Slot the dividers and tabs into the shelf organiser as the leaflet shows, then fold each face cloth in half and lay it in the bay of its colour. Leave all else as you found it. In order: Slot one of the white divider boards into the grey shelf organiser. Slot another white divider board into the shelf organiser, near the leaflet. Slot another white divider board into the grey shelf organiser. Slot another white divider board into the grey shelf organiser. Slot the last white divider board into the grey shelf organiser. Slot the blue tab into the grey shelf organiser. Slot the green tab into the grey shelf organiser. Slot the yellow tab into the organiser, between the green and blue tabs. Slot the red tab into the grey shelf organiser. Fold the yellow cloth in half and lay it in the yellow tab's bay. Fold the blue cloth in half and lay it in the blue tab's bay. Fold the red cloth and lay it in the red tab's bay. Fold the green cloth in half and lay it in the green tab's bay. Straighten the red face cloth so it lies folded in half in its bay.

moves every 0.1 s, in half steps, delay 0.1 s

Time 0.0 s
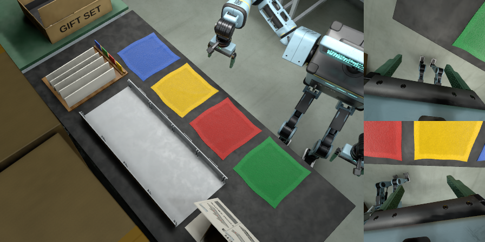C561 R549829520500600499418500557110e593780582 L674846386500600501418500557110e743821371

hold
R500494500 L500494500
R500482500e496496505 L500482500e493498502
R502466501e492488507 L500464500e493486505
R500454500499500502500e492478507 L500452500499500502500e495468506
R500448500e493472505 L500448500e498456506
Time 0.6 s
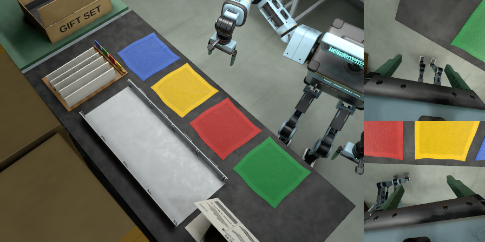C561 R549822520499600499418500557110e592777583 L674839386500600500418500557110e742817372

R500450500e493470502 L500450500e498454506
R500458500e495470503 L500456500e501456506
R500464500e495472503 L500462500e501460506
R500462500e495472503 L500464500e501462506
R500462500e495474503 L500464500e501464506
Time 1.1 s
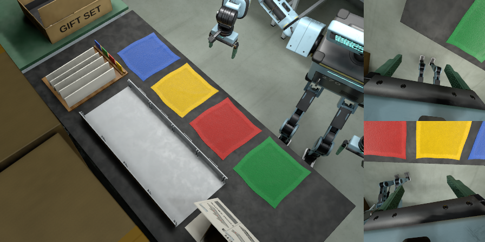C561 R549810520499600499418500557110e590769583 L674827386500600500418500557110e742806374

R500466500e492476504 L500466500e501464508
R500472500e491474505 L500472500e504466508
R498484499e490478503 L500484500e505472509
R498498499501500498500e493494499 L500500500501500498500
hold
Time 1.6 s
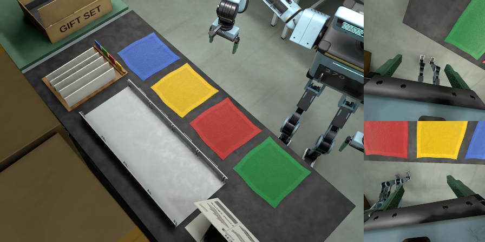C561 R549804520499600499418500557110e588763584 L674821386500600500418500557110e743799376

hold
hold
hold
hold
B501498501
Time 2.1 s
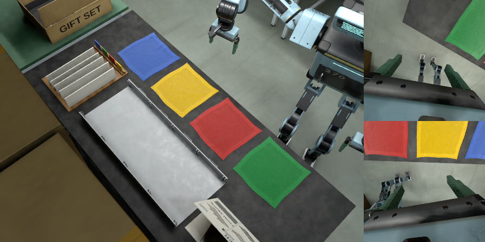C561 R549804520500600499418500557110e588764584 L674821386500600501418500557110e742799375

B502495502
B504491502
B505488503
B506485504
B508482505
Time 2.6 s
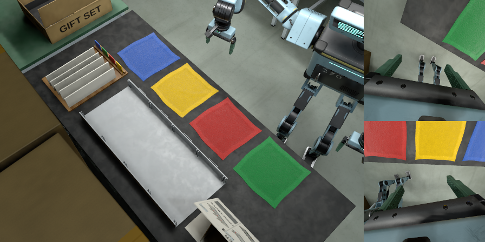C561 R543804519500600499417500556110e582764584 L670821386500600500417500556110e738799377

R500500500 B509479506
B510477507
B511475508
B512472508
B513470509
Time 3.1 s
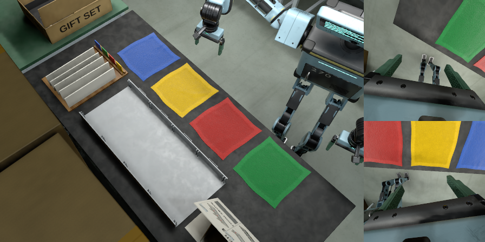C561 R529804517500600499416500553110e566764583 L659821388500600500416500554110e728799381

B514468509
B515467510
B515465510
B516464511
B516463511
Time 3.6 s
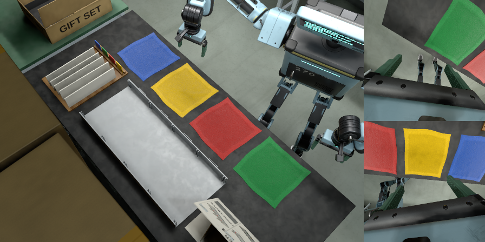C561 R509804514500600499414500550110e543764582 L644821390500600500414500551110e713799385

B517462511
B517461511
B517461511
B517461512
B517461512
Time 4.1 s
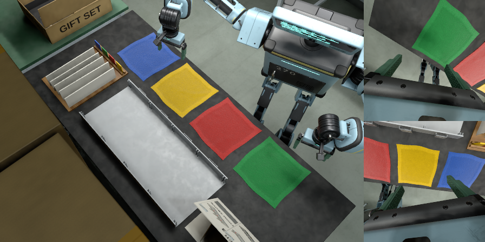C561 R486804510500600499411500546110e517764579 L626821392500600500412500547110e695799390

B517461511
B516462511
B516464511
B515465510
B515466510
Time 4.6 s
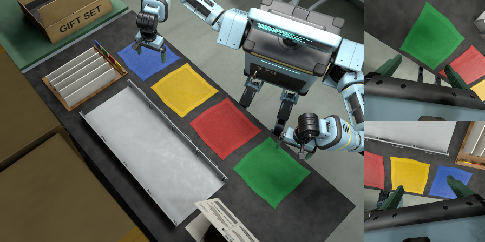C561 R464804505500600499410500543110e493764575 L609821393500600500410500543110e678799394

B514468509
B513470509
B512472508
B511474508
B510476507
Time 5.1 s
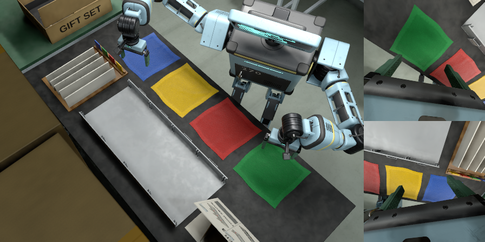C561 R447804500500600499408500540110e473764571 L595821393500600501408500540110e665799396

B509479506
B508482505
B507485504
B505488504
B504491503
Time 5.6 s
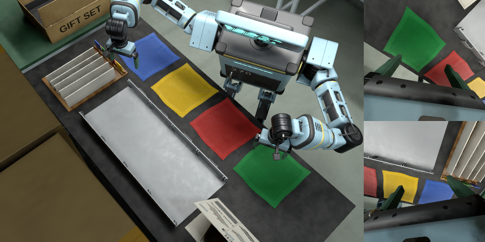C561 R437804497500600499407500538110e462764569 L587821393500600501408500538110e657799397

B503494502
hold
hold
hold
hold
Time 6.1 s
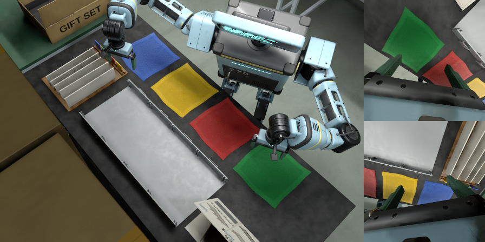C561 R436804497500600499407500538110e460764568 L586821393500600501408500538110e655799397

hold
R490506500499502502500
R480512502496506502493
R471518505493508505500
R462524506492510507492
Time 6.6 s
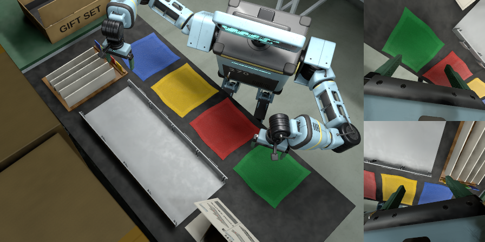C561 R432806497498600497409499541103e460764569 L586821393500600501408500538110e655799397

R451530507489514507500
R441536507488516509492
R434542509487518510500
R430544511486520512492
R427544512484520513500
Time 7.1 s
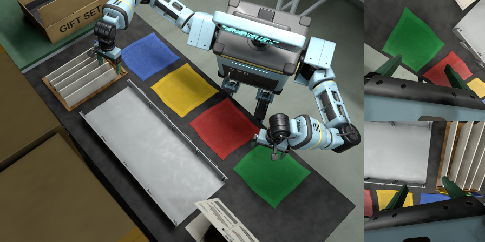C561 R416817500488598486417498555080e461767572 L586821393500600501408500538110e655799397

R427544512484520510492
R429544510484520510500
R429546510486520512492
R427546512486520512500
R431544510486520512491
